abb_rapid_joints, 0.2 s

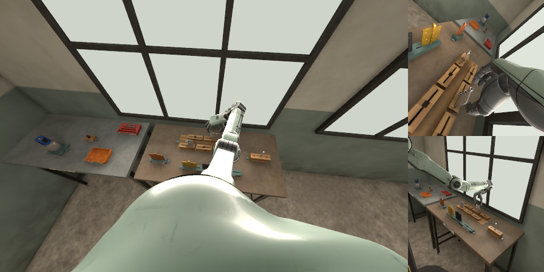R joints 30 44 43 37 -92 -104, 672 -208 988, 6 -2 -100, 30 95 0, 61, tips 20 16 149, 30 97 150, 8 96 150, -13 49 79. Torso joints 826. Base. Camera 101 -14 1795, 55 -11 -83, -19 -98 0
MoveAbsJ [30.3,43.8,43.1,36.9,-92.1,-104.3], vmax, fine, tool0;
g_MoveTo 60.9;
Set_thumb [19.6,16.3,148.9];
Set_index [30.5,96.5,150.1];
Set_middle [8.1,96.2,150.0];
Set_ring [-13.4,48.6,79.2];
Set_torso [826.4];
Set_base [0.0,0.0,0.0];

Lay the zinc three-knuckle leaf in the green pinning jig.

MoveAbsJ [30.3,43.6,43.1,36.8,-91.6,-104.4], vmax, fine, tool0;
g_MoveTo 61.3;
Set_thumb [19.6,15.9,148.9];
Set_index [30.2,96.4,150.1];
Set_middle [7.8,96.7,150.0];
Set_ring [-13.4,48.6,79.3];
Set_base [-0.2,0.0,0.0];
